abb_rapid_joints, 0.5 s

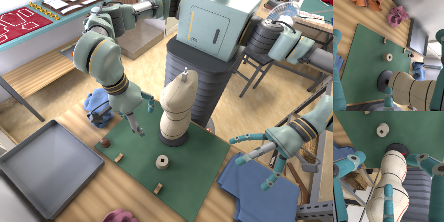R joints 96 6 -78 57 -119 123 -36, 562 25 322, -16 23 -96, -68 -73 -6, 75, tips 0 -51 147, 36 21 146, -38 22 146. L joints 93 88 -89 123 -105 50 -8, 487 355 308, 66 -40 -64, 54 -34 77, 142, tips 0 88 143, 76 -43 144, -76 -43 144. Torso joints 374. Base. Camera 758 234 767, -50 -29 -82, -57 82 6
T_ROB_R: MoveAbsJ [96.3,5.7,-77.8,56.9,-118.8,122.7,-35.6], vmax, fine, tool0;
T_ROB_R: g_MoveTo 75.4;
T_ROB_R: Set_thumb [0.0,-51.3,146.7];
T_ROB_R: Set_index [36.5,21.2,146.1];
T_ROB_R: Set_middle [-37.8,21.7,146.1];
T_ROB_L: MoveAbsJ [93.0,88.3,-88.6,123.0,-105.0,50.2,-8.4], vmax, fine, tool0;
T_ROB_L: g_MoveTo 142.1;
T_ROB_L: Set_thumb [0.0,87.5,143.4];
T_ROB_L: Set_index [75.7,-43.3,143.9];
T_ROB_L: Set_middle [-75.9,-43.4,143.7];
Set_torso [374.2];
Set_base [0.0,0.0,0.0];

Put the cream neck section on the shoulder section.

T_ROB_R: MoveAbsJ [82.5,7.9,-67.8,61.1,-124.1,113.2,-9.0], vmax, fine, tool0;
T_ROB_R: g_MoveTo 85.6;
T_ROB_R: Set_thumb [0.0,-50.7,147.0];
T_ROB_R: Set_index [44.1,24.8,146.8];
T_ROB_R: Set_middle [-44.0,25.0,146.8];
T_ROB_L: MoveAbsJ [93.3,88.3,-88.8,123.0,-104.9,50.2,-8.4], vmax, fine, tool0;
T_ROB_L: Set_thumb [0.0,88.0,144.1];
T_ROB_L: Set_index [76.4,-43.8,143.5];
T_ROB_L: Set_middle [-76.0,-43.4,143.6];
